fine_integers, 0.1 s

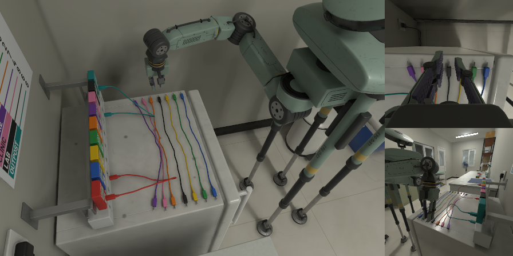R 654 -300 68, 0 -26 -97, -100 -1 0, 22. Base. Camera 761 526 821, -20 -59 -78, -96 26 5
65401,-30014,6765,20914,-20742,2747,2212,0,0,0

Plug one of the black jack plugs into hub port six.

65328,-29502,5005,20815,-20833,2722,2214,-3,-6,-2
